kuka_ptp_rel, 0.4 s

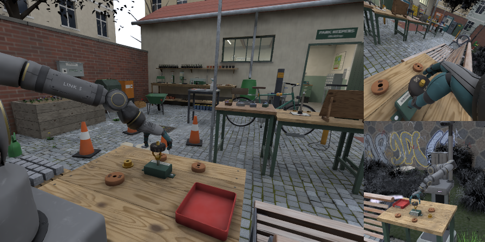R joints 105 -69 104 117 61 28 58, 521 7 116, 38 11 -92, 26 -96 0, 70, tips 13 -2 105, 18 80 106, 3 81 105. Torso joints 581. Base. Camera 0 -298 361, 90 36 -25, 38 -92 2

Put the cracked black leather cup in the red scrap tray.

PTP_REL {A1 0.19, A2 0.37, A3 0.12, A4 0.03, A5 0.17, A6 -0.41, A7 -0.80}
GRIP(49.4)
SET_thumb({thumb_x 0.2, thumb_y 11.2, thumb_z 0.1})
SET_index({index_x 0.0, index_y -11.6, index_z 0.0})
SET_middle({middle_x 0.0, middle_y -12.6, middle_z 0.0})
